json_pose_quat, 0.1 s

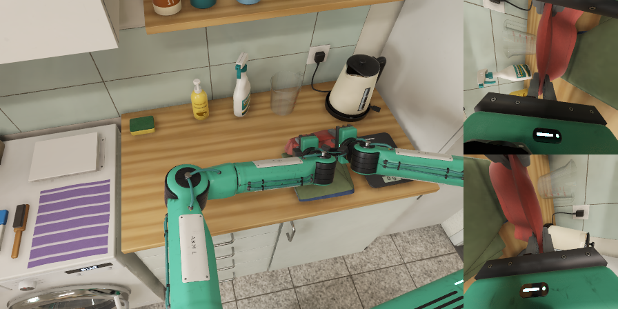R 708 -232 1021, 85 2 -53, 53 0 85, 8. L 692 -113 1021, 83 -4 -55, -55 2 -84, 9. Base. Camera 113 196 1871, 56 -8 -83, -17 -99 -2
{"right": {"position": [0.708, -0.232, 1.021], "rotation": [0.335, 0.615, 0.622, 0.351], "gripper": 0.008}, "left": {"position": [0.692, -0.113, 1.021], "rotation": [0.328, -0.609, 0.635, -0.343], "gripper": 0.009}, "base": [0.000, 0.000, 0.000]}

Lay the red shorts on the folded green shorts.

{"right": {"position": [0.696, -0.233, 1.010], "rotation": [0.340, 0.616, 0.617, 0.353], "gripper": 0.004}, "left": {"position": [0.680, -0.113, 1.010], "rotation": [0.331, -0.607, 0.633, -0.347], "gripper": 0.004}}
